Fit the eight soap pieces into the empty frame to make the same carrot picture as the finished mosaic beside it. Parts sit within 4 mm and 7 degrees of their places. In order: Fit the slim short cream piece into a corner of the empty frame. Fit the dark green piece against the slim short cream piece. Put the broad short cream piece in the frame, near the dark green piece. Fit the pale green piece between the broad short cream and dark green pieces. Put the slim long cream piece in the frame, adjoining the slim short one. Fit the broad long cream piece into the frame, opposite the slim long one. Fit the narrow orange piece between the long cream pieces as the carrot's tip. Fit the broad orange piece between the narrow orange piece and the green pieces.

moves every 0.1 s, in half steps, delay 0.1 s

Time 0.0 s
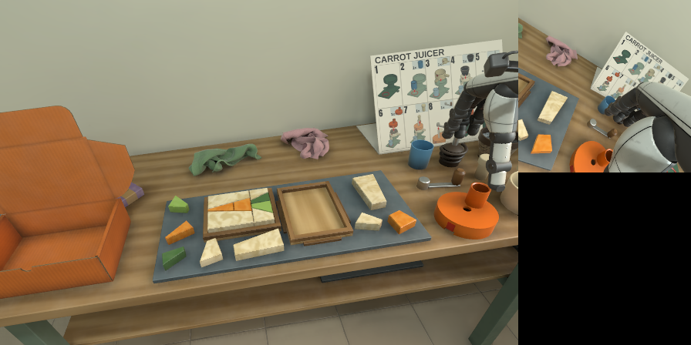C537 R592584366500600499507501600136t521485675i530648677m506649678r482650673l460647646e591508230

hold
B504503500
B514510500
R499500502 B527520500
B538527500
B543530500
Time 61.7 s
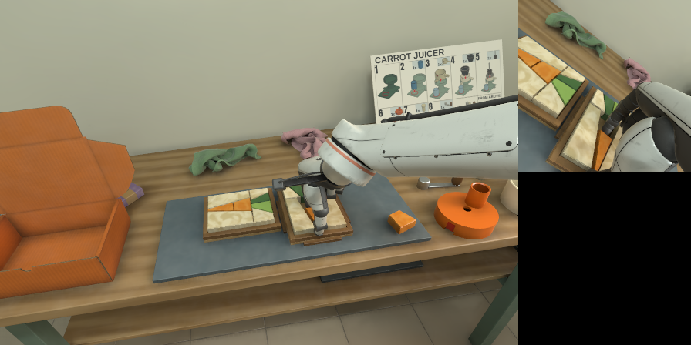C537 R522628378501600501490499599042t521522677i521609679m509562594r486559584l470558576e580521264

Rt500496500i500506500m500499506r500498504l500499502
R500494500m500499508r500499507l499500504
R500486500m500500507r500499507l500500504
R509474499499498502500t500507500i500495500m500501506r500500506l501498506
R524466498497494501500
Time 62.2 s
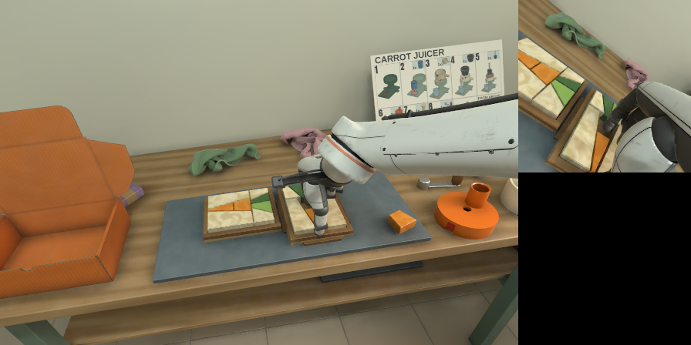C537 R523625378501600501489499599048t521519677i521614679m509562604r486557592l469557582e581521263

R546466497497490501500
R570476495500486500500t500504500i500495500
R585488494500484500500t500501499i500495499m500500499
R585494494500484500500t501506499i501491499m500500497r500500497l500501498
R580496495498484499500t501500500i500498500m500499500r499500500l501500500
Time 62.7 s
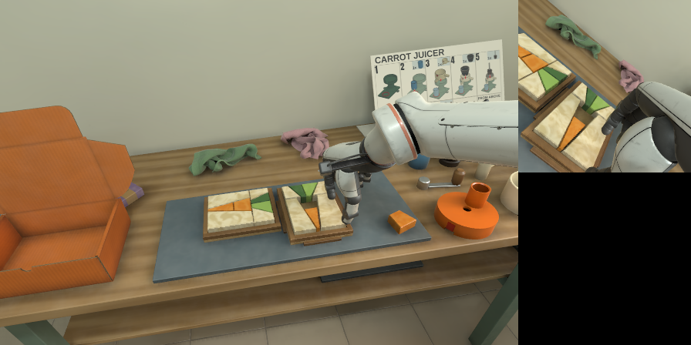C537 R541620376499600500477500597036t521526676i522604678m509562605r486557593l470555584e582523251

R581498493499484497500t500501500i500501500m500500501l500500501
R583502494501484498500
R585504494501484498500
R583508494499482497500
R578512496499482497500l501500500
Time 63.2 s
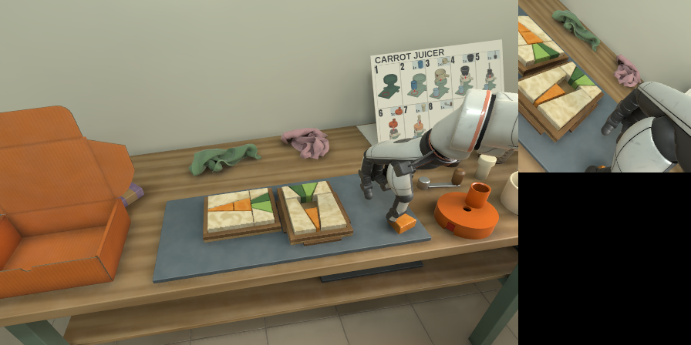C537 R560620375499600500464499593035t522528676i522605678m509562606r485557594l469555585e576524247

R563516497499488497500
R539516497499492497500
R516510497
R504504499
hold
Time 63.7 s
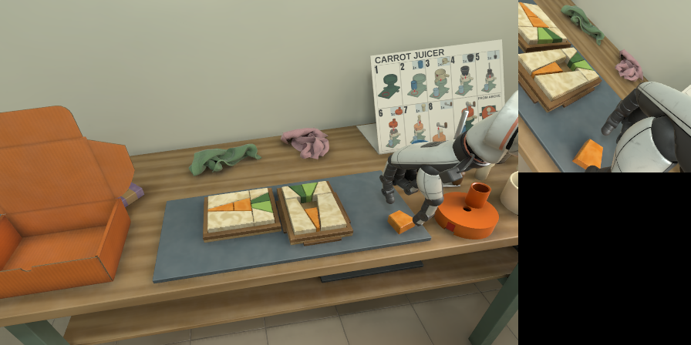C537 R572623374500600500456500590035t522528676i522605678m509562606r485557594l470555585e571523252

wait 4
R500500500
hold
hold
R501514498
R499530497
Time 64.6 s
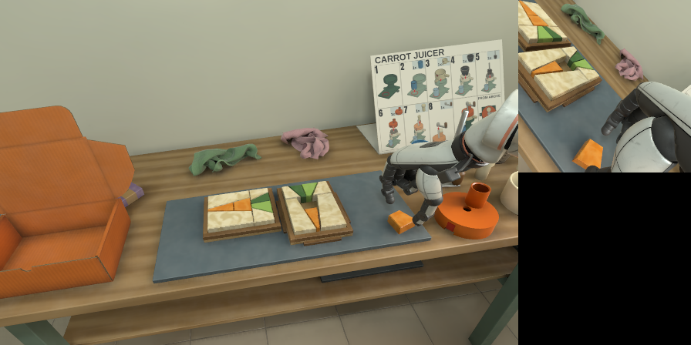C537 R572623374500600500456500590035t522528676i522605678m509562606r485557594l470555585e571522252

R499534497
R501526498t500502500i500498500
R503518499t500504500i500496500
R502510501i500496500
R500504500t500504500i500496500
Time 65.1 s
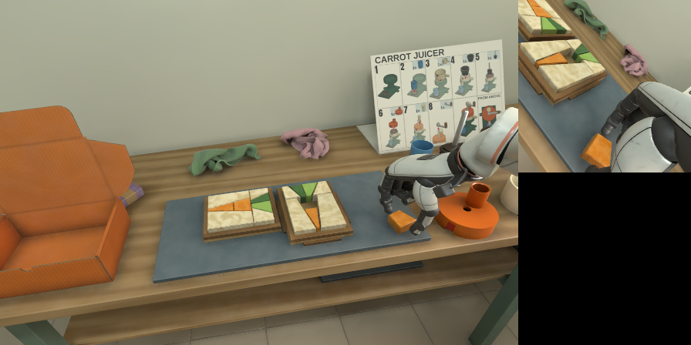C537 R572631374500600500456501590033t522529676i522604678m509562606r485557594l470555585e572522255

Rt500503500i500496500
Rt500503500i500496500
Rt499503500i499496500
Rt499503500i499496500
Rt500503500i500495500
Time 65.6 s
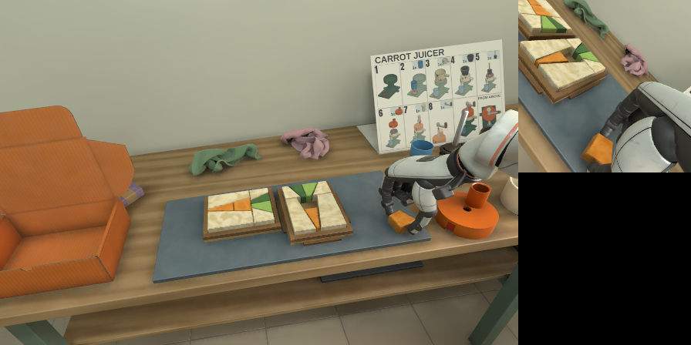C537 R572631374500600500456500590025t522534676i522598678m509562606r485557594l470555585e572522255

Rt500499500i500499500
R500492500t501503500i501496499m500500499r500500499l500500499
R500480500500502500500t501507499i501492498m500499495r500500496l501500496
R497462501500510500500i501493499
R493454502500518500500m500500495r500500496l501501496
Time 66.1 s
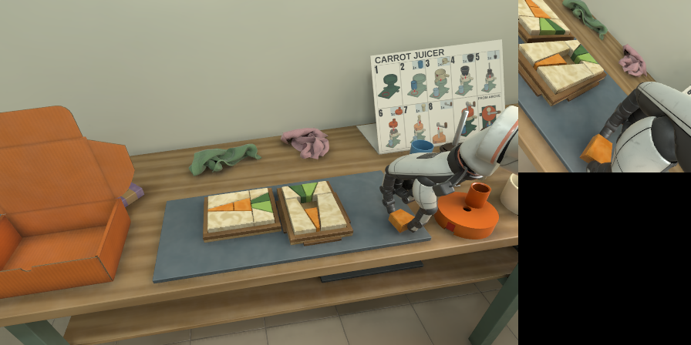C537 R571629374500600500457500590022t521535677i522595678m509562603r485557592l470556582e572522254

R487466502500524500500m500500495r500500496l501501496
R483484505500530500500t500506499i500495499r500501496
R483492507500534500500m500500496r500501496l501501497
R483494505500534500500t500505499m500500496r500501496l500501497
R483494505500532500500m500501496
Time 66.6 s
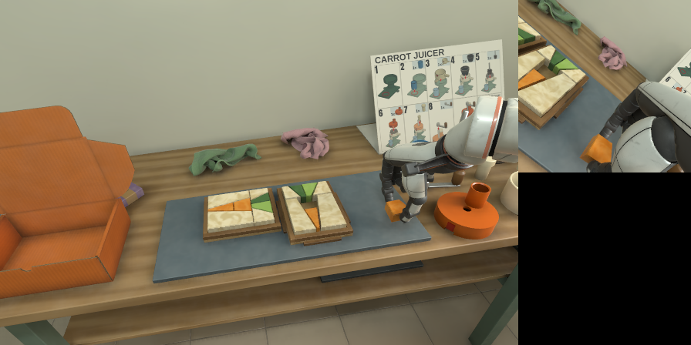C537 R568622375500600499482501598022t521535677i522595678m509562596r486558586l470557577e574524246

R483494505502532501500r500502498l500501498
R485494505502532501500
R483496505500532500500
R483496507500536500500
R482494508500538500500m500500501
